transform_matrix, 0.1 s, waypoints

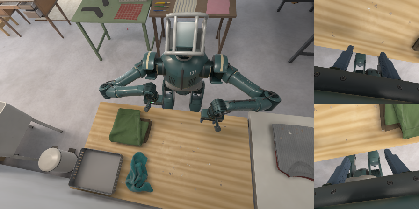R 302 -143 1128, 0 6 -100, -2 -100 -6, 78. L 367 172 1132, -1 -6 -100, 0 -100 6, 59. Base. Camera 705 27 2035, -41 -17 -90, -15 98 -11
right matrix: 1.000 -0.016 -0.003 0.302 -0.016 -0.998 0.057 -0.143 -0.004 -0.057 -0.998 1.128; gripper: 0.078
left matrix: 1.000 -0.003 -0.008 0.367 -0.004 -0.998 -0.063 0.172 -0.007 0.063 -0.998 1.132; gripper: 0.059
base: 0.000 0.000 0.000

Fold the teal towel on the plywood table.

right matrix: 1.000 -0.016 -0.003 0.302 -0.016 -0.998 0.058 -0.144 -0.004 -0.058 -0.998 1.128
left matrix: 1.000 -0.004 -0.019 0.367 -0.005 -0.998 -0.063 0.171 -0.019 0.063 -0.998 1.132
base: 0.000 0.025 0.000
